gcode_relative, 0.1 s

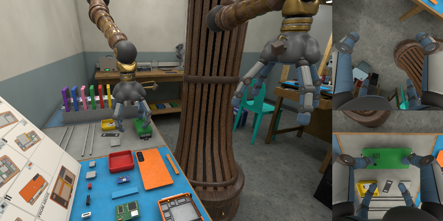R 403 -442 50, 0 2 -100, 91 -42 -1, 107, tips 0 -63 178, 63 1 178, 0 64 178, -64 0 179. L 586 16 214, 0 0 -100, 0 -100 0, 195, tips 0 110 179, 110 0 179, 0 -110 179, -110 0 179. Base. Camera 1037 -287 362, -93 -1 -37, -2 100 2

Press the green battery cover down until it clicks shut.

T1 G91 G1 X0.3 Y0.0 Z-2.1 A0.0 B0.0 C0.0 S108.3
